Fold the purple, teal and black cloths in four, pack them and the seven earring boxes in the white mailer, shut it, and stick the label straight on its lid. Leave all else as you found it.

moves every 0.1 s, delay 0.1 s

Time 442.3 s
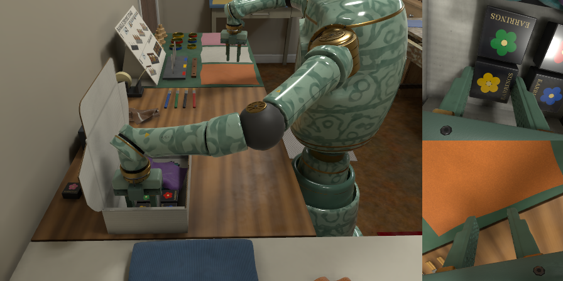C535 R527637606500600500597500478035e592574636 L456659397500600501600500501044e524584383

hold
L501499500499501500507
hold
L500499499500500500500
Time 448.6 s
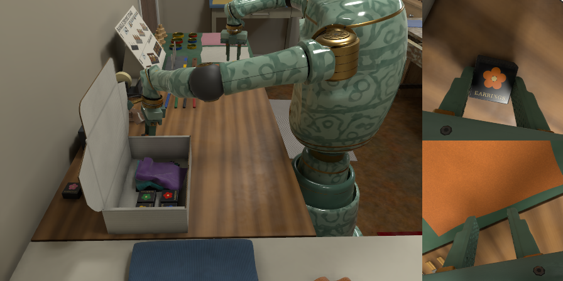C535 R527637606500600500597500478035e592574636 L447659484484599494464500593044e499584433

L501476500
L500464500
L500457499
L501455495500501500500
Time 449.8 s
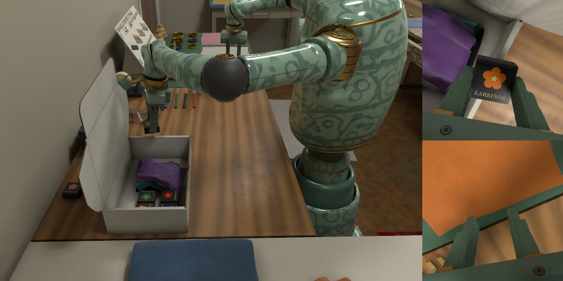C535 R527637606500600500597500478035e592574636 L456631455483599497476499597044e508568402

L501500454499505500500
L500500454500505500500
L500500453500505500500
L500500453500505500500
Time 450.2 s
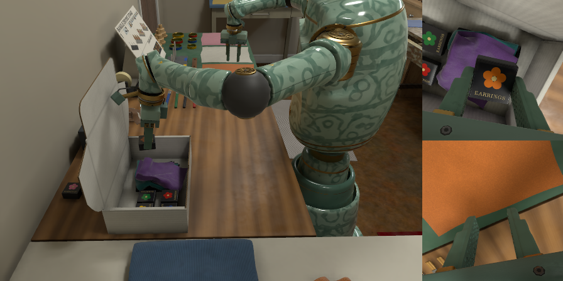C535 R527637606500600500597500478035e592574636 L456631435483598498484499599044e517570389

L501500454500504499500
L501500454499504500500
L500500454499505500500
L502504454500505500500
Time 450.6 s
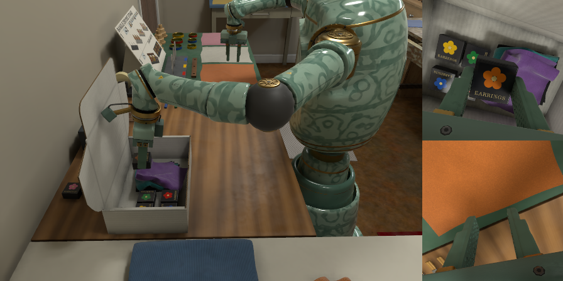C535 R527637606500600500597500478035e592574636 L455631414483598499492500600044e526571380

L503510458500505500500
L503523470500504500500
L502535483500503500500
L501536493
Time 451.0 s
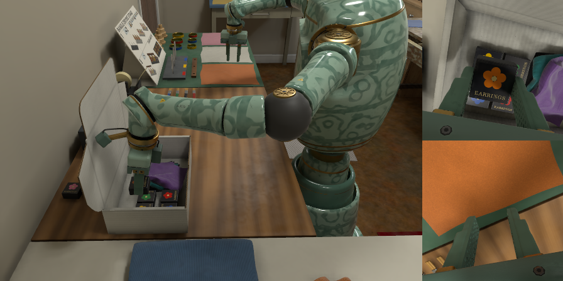C535 R527637606500600500597500478035e592574636 L456639398483599500498499600044e533573375

L501531498499501501500
L501523500e495503503
L501516500
L500507500
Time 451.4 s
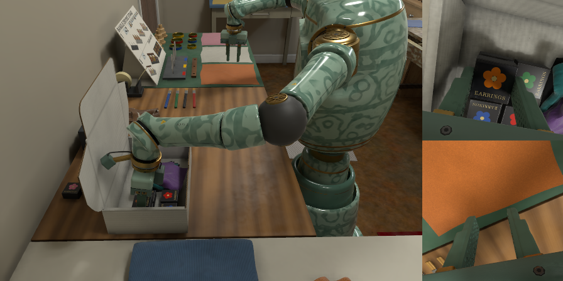C535 R527637606500600500597500478035e592574636 L456652397483598500500500600044e532577376

L501502500
hold
hold
L500500500500500500507
hold
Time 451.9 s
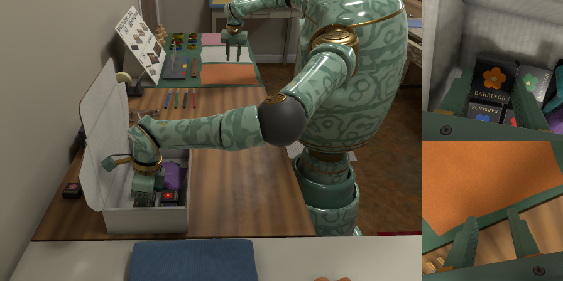C535 R527637606500600500597500478035e592574636 L456653397482598500500500600044e532577376

hold
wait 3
L500491500
L500483500
L500481500
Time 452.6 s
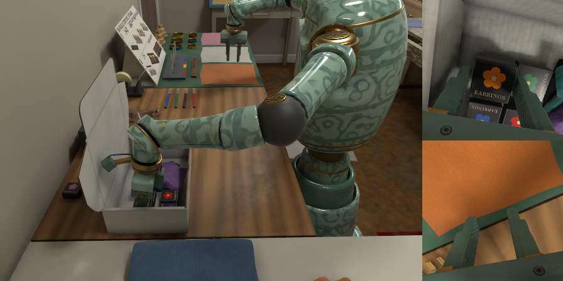C535 R526637606500600500597500478035e592574636 L456652397482598500500500600051e532577376

L501480500500500500497
L502470502
L503460505500500502497
L503456509500500504500
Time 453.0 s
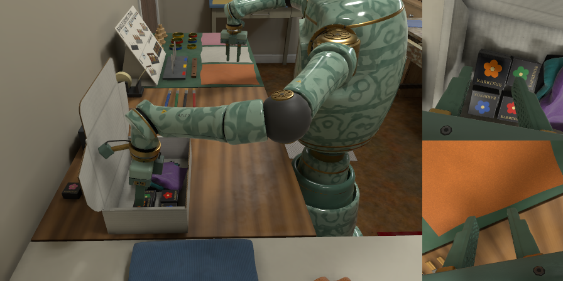C535 R526637606500600500597500478035e592574636 L457641398482598500500500600048e534574374

L502457511500500505497
L502457512500500505500
L502457513500500505497
L502457513500500505500
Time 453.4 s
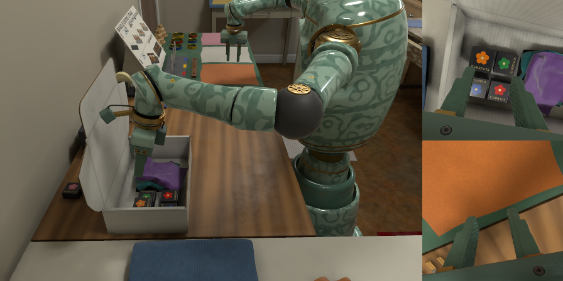C535 R527637606500600500597500478035e592574636 L458622402475597500500500600042e537570372

L502458512501500505497
L502458512500500505500
L502457513500500505497
L502457513500500505500
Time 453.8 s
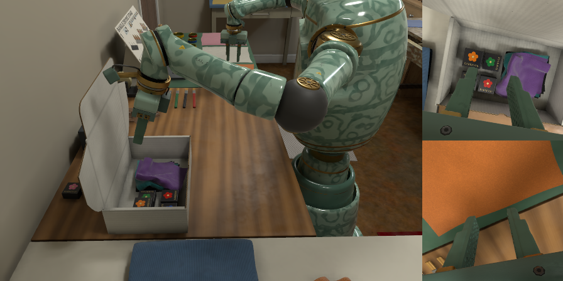C535 R527637606500600500597500478035e592574636 L459603408467594500500500600036e538567372

Re500501500 L501457513500500505497e495486504
L497464512500500504500
L493469512500500504497
L492472512500500503500
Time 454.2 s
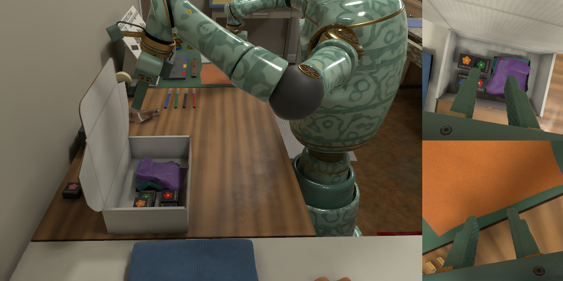C535 R527637606500600500597500478035e592574636 L459585413460592500500500600030e535561374

L490472512500500503497
L478472512
L468476511500500501497
L467487508
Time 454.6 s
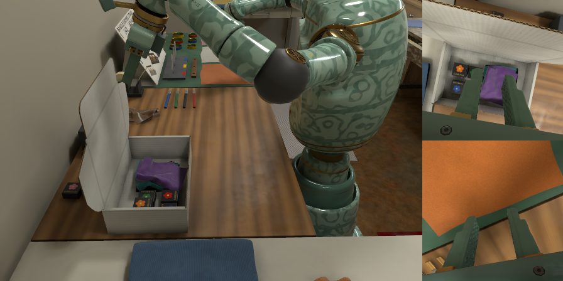C535 R527637606500600500597500478035e592574636 L453573418456590500500500600024e528556380

L472497504500500500497
L475500501
L476502500500500501497
L476510501
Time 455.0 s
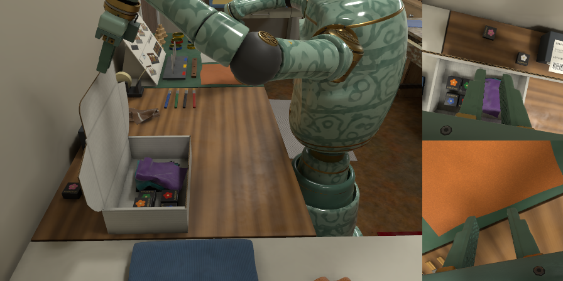C535 R527637606500600500597500478035e592574636 L440569421457590500500499600018e519553389

L479517500499500501497
L487518499
L495516499500500501497
L499514499
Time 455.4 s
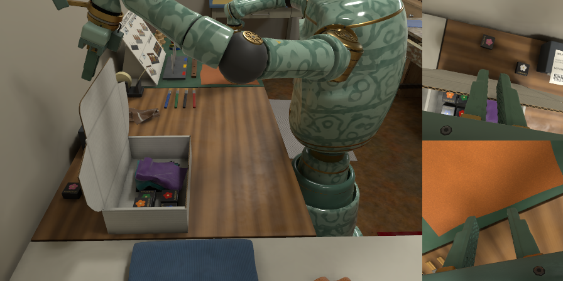C535 R526637606500600500597500478035e592574636 L431574421457590500500500600012e515555394

L500513499500500500497
L500508500
hold
hold
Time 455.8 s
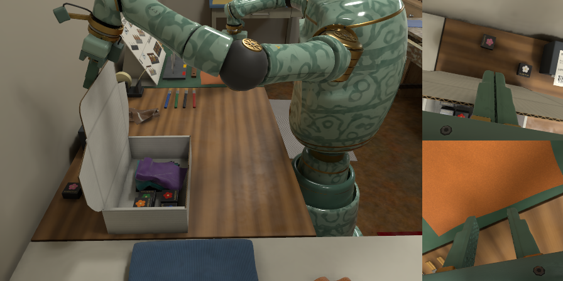C535 R526637606500600500597500478035e592574636 L430581421456590500500500600000e515557393

hold
hold
L509500499
L517500500500500499500
L520500499
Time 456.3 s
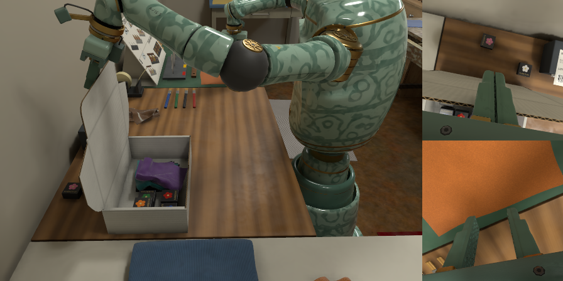C535 R526637606500600500597500478035e592574636 L432581421456590500500500600000e516558391

L520500500500500498500
L522501500500500497500
L523501500500500497500
L524502500501500497500
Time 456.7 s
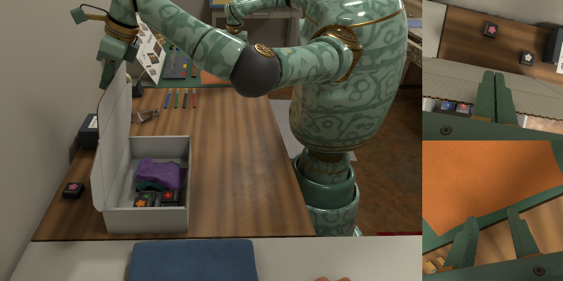C535 R526637606500600500597500478035e592574636 L441581421459591500500500600000e521558386

L524503500501500497500
L522504500500500497500e511498490
L519504500
L512502500500500498500
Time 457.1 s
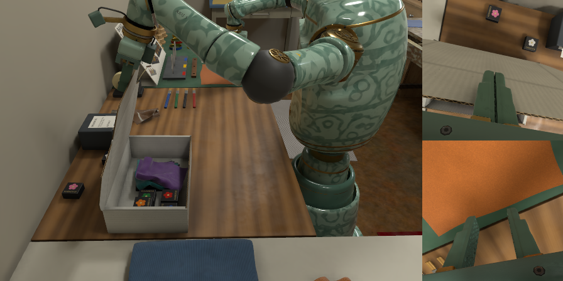C535 R527637606500600500597500478035e592574636 L450582421462592500500500600000e526558381

hold
hold
L503506501
L507511501500500499500
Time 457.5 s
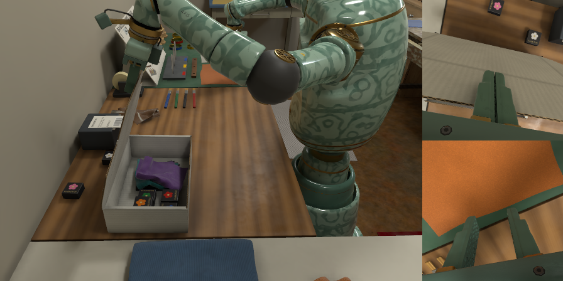C535 R526637606500600500597500478035e592574636 L453583421464593500500500600000e527558380

L510514500500500498500
L512516499500500497500
L515519499500500497500
L517522500500500496500
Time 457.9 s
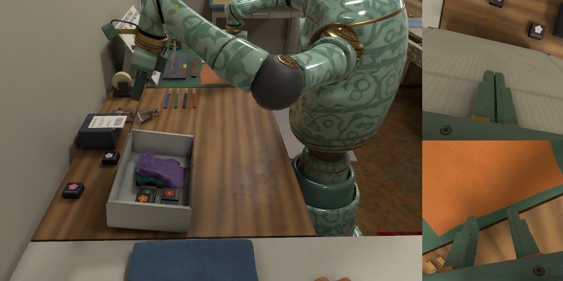C535 R526637606500600500597500478035e592574636 L457589421466594500499500600000e529560378

L516523500500500496500
L515523500500500496500
L513523500501500496500
L512523500501500495500
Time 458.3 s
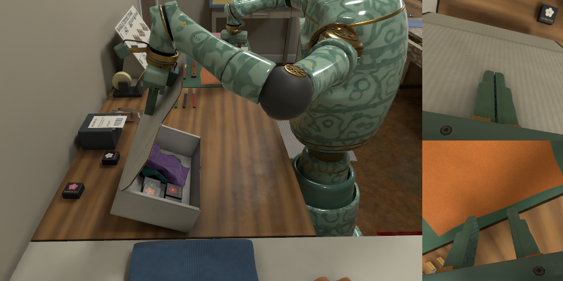C535 R527637606500600500597500478035e592574636 L464599421471596500499500600000e533563375

L512522500500500495500
L511520500500500496500
L507512500
hold
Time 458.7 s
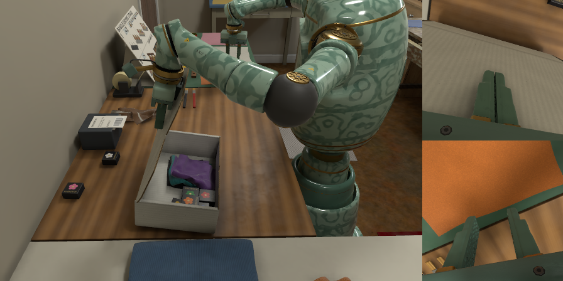C535 R527637606500600500597500478035e592574636 L468609421477597500499500600000e535566374

hold
hold
hold
hold
L498496500
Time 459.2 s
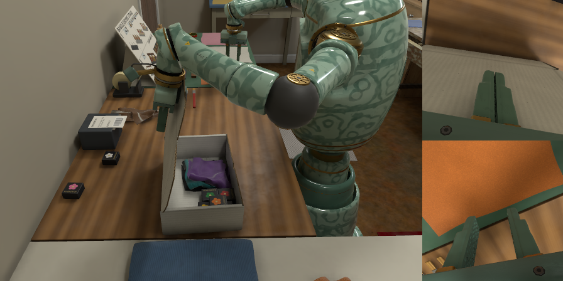C535 R527637606500600500597500478035e592574636 L469610421478598500499499600000e535566374

L496493499
L495491499
L495489499
L496485499
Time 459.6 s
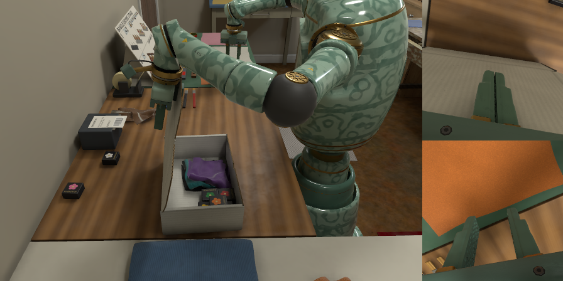C535 R527637606500600500597500478035e592574636 L467607421478598500499499600000e534566374

L497481500
L498479500
L498479500
L498479500
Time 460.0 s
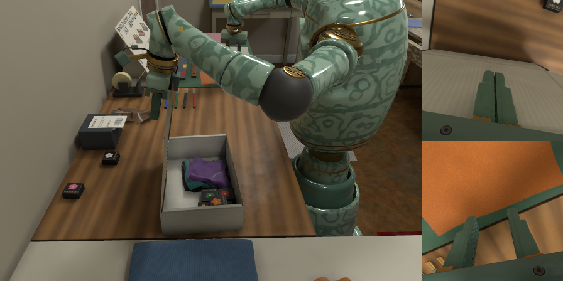C535 R527637606500600500597500478035e592574636 L466600421478597500499499600000e532563376

L498478500500500501500
L498472500
L499467500499500501500
L499464500
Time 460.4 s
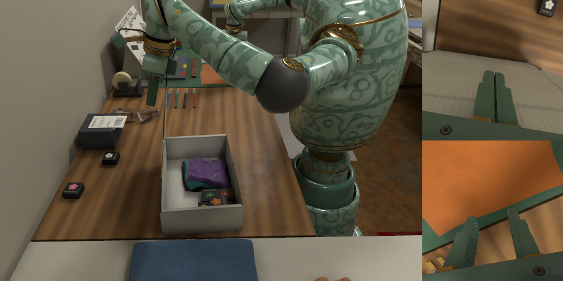C535 R527637606500600500597500478035e592574636 L465590421477597501499499600000e530560377

L499464500500500501500
L499464500
L499466499500500501500
L500479500
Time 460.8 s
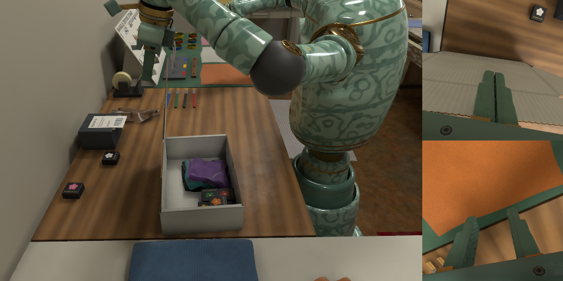C535 R527637606500600500597500478035e592574636 L464574421476597500500500600000e528553381

L500493500
hold
hold
L516500495500500499507
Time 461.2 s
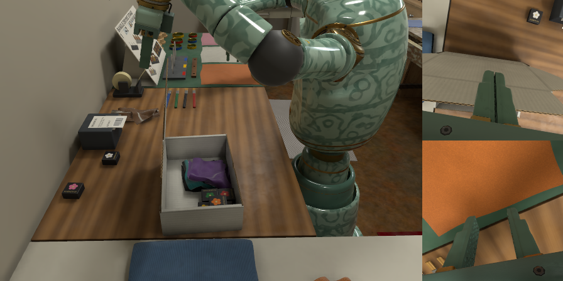C535 R527637606500600500597500478035e592574636 L464568421475597500500500600000e528550382

L531500490500500498510
L536499488
L535500488500500498505
L534506483500500496500
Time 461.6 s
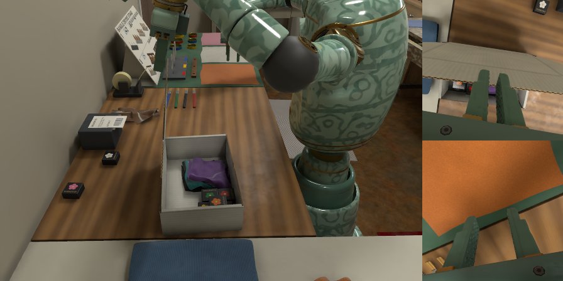C535 R527637606500600500597500478035e592574636 L474568417476597500500500600010e534552377

L532511478500500495505
L526511479500500496500
L520509483500500496500e519508491
L518508485e521503492
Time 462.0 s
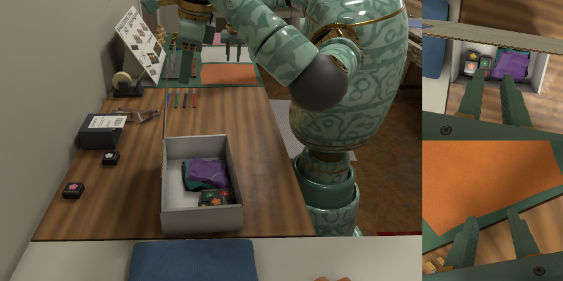C535 R527637606500600500597500478035e592574636 L487572409481598500500500600020e544557370

L515512486500499497503e519508492
L512522485501498496500
L509526485501497496503
L506521488500498497500
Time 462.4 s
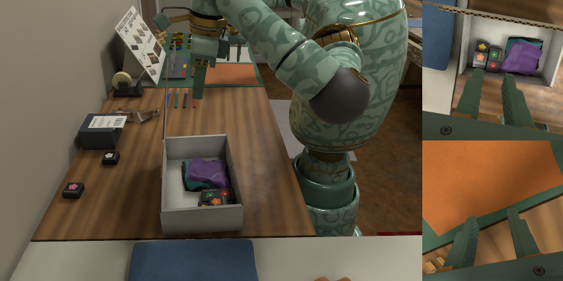C535 R527637606500600500597500478035e592574636 L494579403486599501498499600023e552562366

L505516491499498498500
L506514492500499498500
L508516490500499497504
Re500500501 L509522486500497496500e512514497
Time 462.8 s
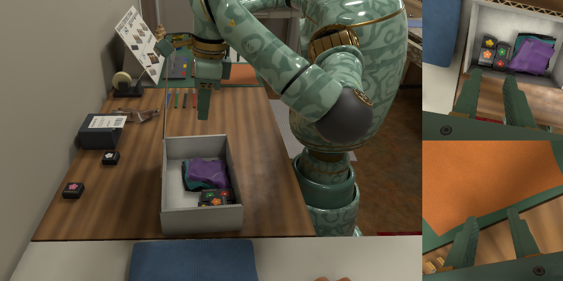C535 R527637606500600500597500478035e592574636 L496587398489599500496499600026e555569365

L509528485500497496500e516514496
L507532487500498497500e516513497
L504532490500500498500e514510498
L503533491500500497500e511509499
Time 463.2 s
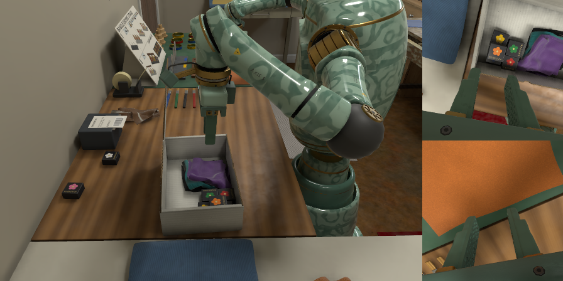C535 R527637606500600500597500478035e592574636 L499599392495600500492499600030e561576363

L503533491500500497504e511509499
L503533491500500498500e510511500
L503532492500500499500
L502531494
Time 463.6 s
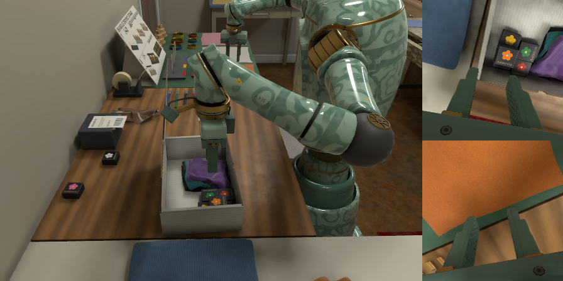C535 R527637606500600500597500478035e592574636 L500614388499600500492500600034e566580363

L501531495
L501530496500500500500
L501525497
L500513498
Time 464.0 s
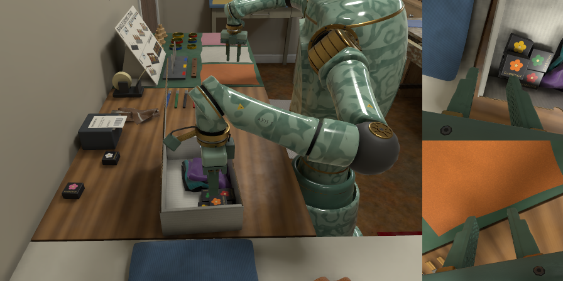C535 R527637606500600500597500478035e592574636 L501628386500600500492500600034e569584363

hold
hold
hold
hold
L496506498500500500497e497493499
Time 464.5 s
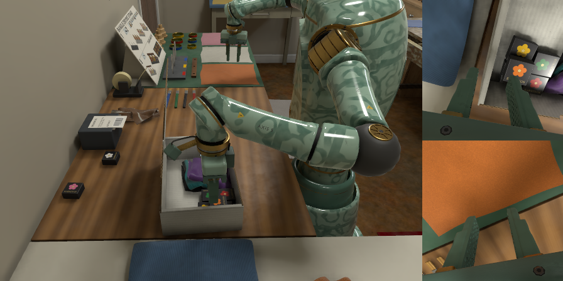C535 R527637606500600500597500478035e592574636 L501631385500600500492500600034e570585363

L491513497500499500496e492489499
L489516496e491488499
L490516496500499500497e489489500
L495517498e493492500
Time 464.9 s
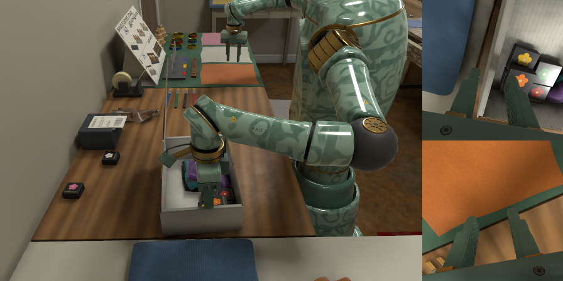C535 R527637606500600500597500478035e592574636 L497636384500600500491500600030e567581363

L499518500500500500497e495494500
L500518500e496495500
L500516500e497497500
L501509500e499498500
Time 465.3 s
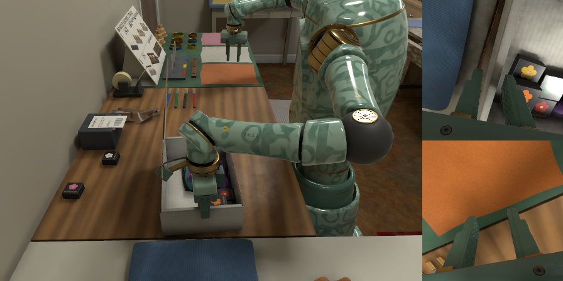C535 R527637606500600500597500478035e592574636 L496644384501600500491500600024e564578363

hold
hold
L500500500
L500500500
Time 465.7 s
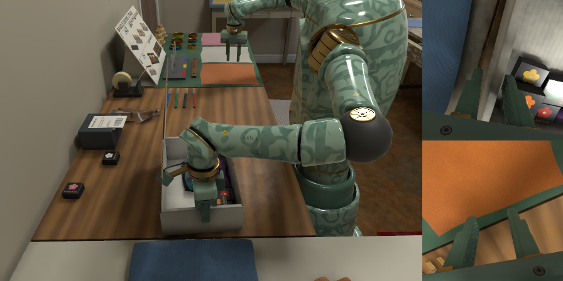C535 R527637606500600500597500478035e592574636 L496647384500600500491500600024e564577363

L500500500500500500496
hold
L501499500500500500496
hold
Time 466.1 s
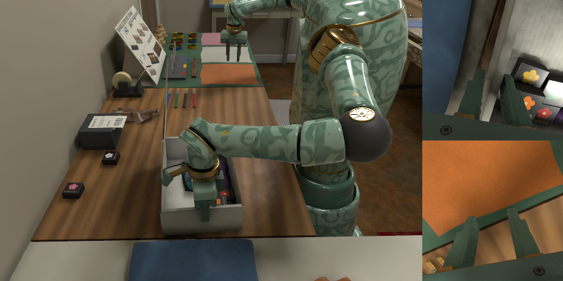C535 R527637606500600500597500478035e592574636 L496647384500600500491500600020e563577363

L500500500500500500496
L500500500
L500499500500500500497
L501499500
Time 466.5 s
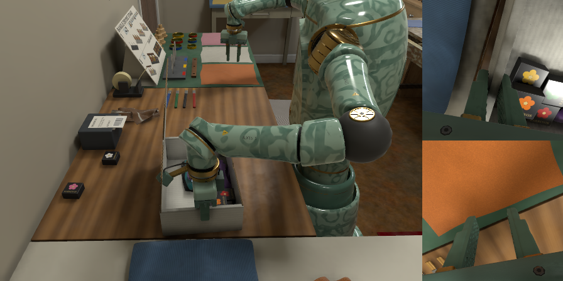C535 R527637606500600500597500478035e592574636 L496647384500600500491500600012e563577363

L501499500500500501497
hold
hold
hold
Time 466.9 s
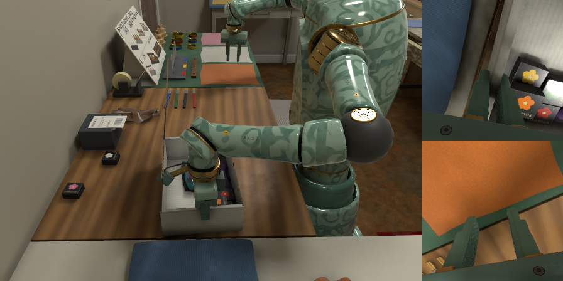C535 R527637606500600500597500478035e592574636 L496647384500600500491500600009e564577363

L501500504500500500500
L502500509
L503499512
L504499514500501500500
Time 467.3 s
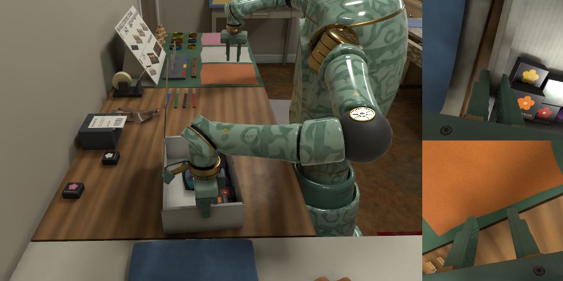C535 R527637606500600500597500478035e592574636 L497647386500600500491500600009e564577363

L504499516
L504499518
L505499521500501500500
L507500525
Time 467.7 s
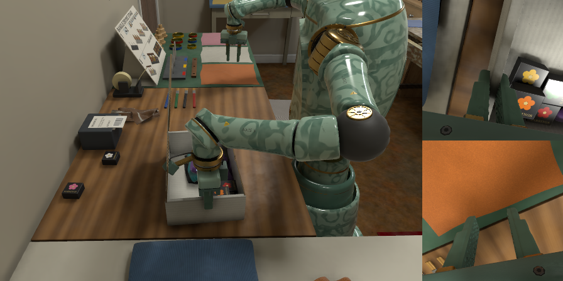C535 R527637606500600500597500478035e592574636 L498647393500600500491500600009e562576363

L507499528500502500500
L508499530
L509499533
L509499536501502500500
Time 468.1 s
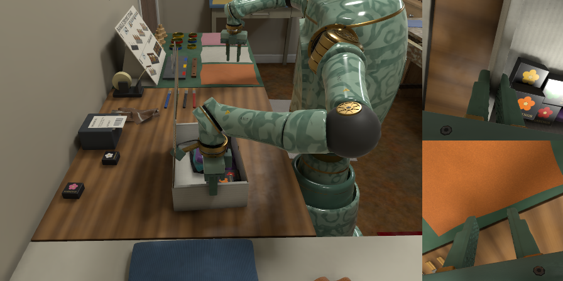C535 R527637606500600500597500478035e592574636 L502647406500600500493500600009e559575364

L509499538
L510499539500502500500
L510499539500503499500
L510499539
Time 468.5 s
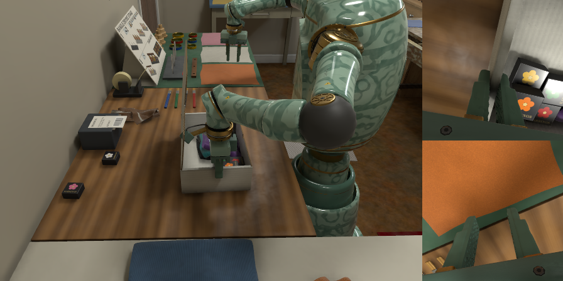C535 R527637606500600500597500478035e592574636 L506647423500600500495500600009e549572367

L509499537501502500500
L509499536501502500500
L509499534500502500500
L508499531500502500500
